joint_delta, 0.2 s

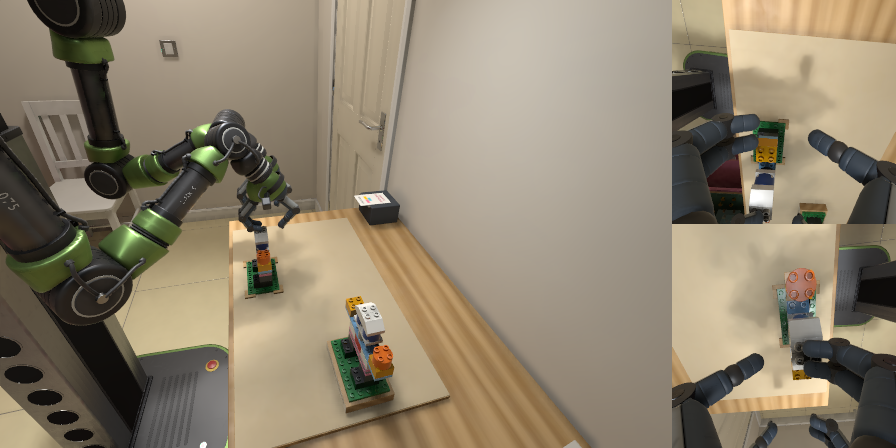R joints -44 2 120 -25 -90 -146, 409 30 165, 0 0 -100, -100 -4 0, 37, tips 0 -28 129, 12 26 128, -12 26 128. L joints -14 -15 134 -11 -81 -166, 401 159 155, 0 0 -100, 100 4 0, 47, tips 0 32 129, 12 -31 131, -12 -32 131. Torso joints 631. Base. Camera 409 -617 601, 21 81 -55, 97 -22 5

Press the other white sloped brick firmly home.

R500497494499508503503t500500500i500503504m500502504 L501502498501499499501t500500500i500500500m500500500 T499 B500500500
